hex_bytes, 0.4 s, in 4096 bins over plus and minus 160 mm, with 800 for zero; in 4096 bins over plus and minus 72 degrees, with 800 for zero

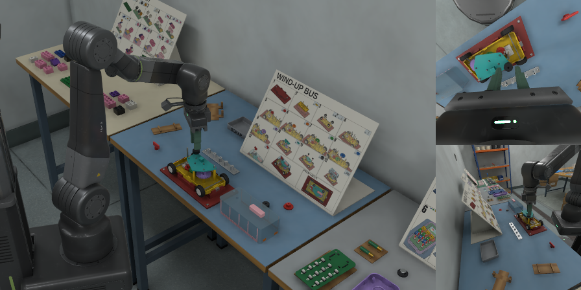R -65 1061 1554, 0 100 0, -28 0 96, 29. Base. Camera 1980, 0 57 82, 100 0 0

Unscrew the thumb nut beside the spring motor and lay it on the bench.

7FF803918805801952FFF800800800
